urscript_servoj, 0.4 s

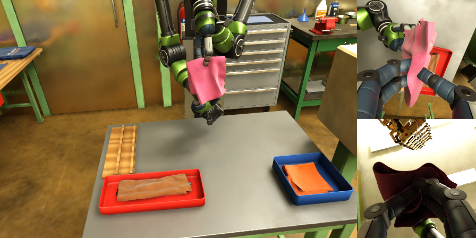R joints -36 9 58 -131 -91 69, 554 -17 1144, 59 19 79, -30 95 0, 0, tips 0 -4 146, 12 4 147, -12 5 147. L joints -36 34 110 -34 -108 -152, 549 -37 1250, 7 2 -100, 97 24 7, 1, tips 0 9 142, 12 -11 145, -12 -9 144. Torso joints 762. Base. Camera 1372 -87 1560, -84 -5 -54, -3 100 -4
servoj([-0.6242, 0.1537, 1.0067, -2.2844, -1.5856, 1.2003]) # right
rq_move(255) # right
set_thumb([0.000, -0.004, 0.146]) # right
set_index([0.012, 0.004, 0.147]) # right
set_middle([-0.012, 0.005, 0.147]) # right
servoj([-0.6298, 0.5912, 1.9239, -0.5958, -1.8918, -2.6487]) # left
rq_move(252) # left
set_thumb([0.000, 0.009, 0.142]) # left
set_index([0.012, -0.011, 0.145]) # left
set_middle([-0.012, -0.009, 0.144]) # left
set_torso([0.762])
set_base([0.000, 0.000, 0.0000])

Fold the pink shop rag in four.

servoj([-0.6085, 0.1233, 1.0476, -2.3248, -1.4945, 1.2576]) # right
set_thumb([0.000, 0.020, 0.132]) # right
set_index([0.012, -0.015, 0.138]) # right
set_middle([-0.012, -0.016, 0.137]) # right
rq_move(255) # left
set_thumb([0.000, -0.006, 0.135]) # left
set_index([0.012, 0.003, 0.139]) # left
set_middle([-0.012, 0.003, 0.139]) # left
